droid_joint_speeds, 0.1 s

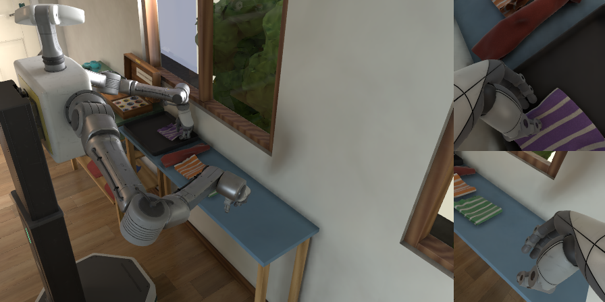R joints -20 75 -3 122 78 -40 7, 437 -455 142, -8 25 -97, 95 31 0, 30, tips 15 27 134, 26 74 136, 7 74 135, -11 43 71. L joints 47 35 -55 76 65 -77 -47, 656 238 28, -1 47 -88, -1 88 47, 26, tips 15 -29 135, 25 -72 134, 7 -71 135, -11 -44 71. Torso joints 811. Base. Camera -286 -1313 1137, 52 64 -56, 79 -62 3

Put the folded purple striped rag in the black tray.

[0.00, 0.00, 0.00, 0.00, 0.00, 0.00, 0.00, 0.71, 0.000, 0.000, 0.000, 0.000, 0.000, 0.000, 0.000, 0.000, 0.000, 0.000, 0.000, 0.000, 0.01, 0.01, 0.01, 0.02, 0.01, -0.02, 0.01, 0.72, 0.000, 0.000, 0.000, 0.000, 0.000, 0.000, 0.000, 0.000, 0.000, 0.000, 0.000, 0.000, 0.000, 0.000, 0.000, 0.00]
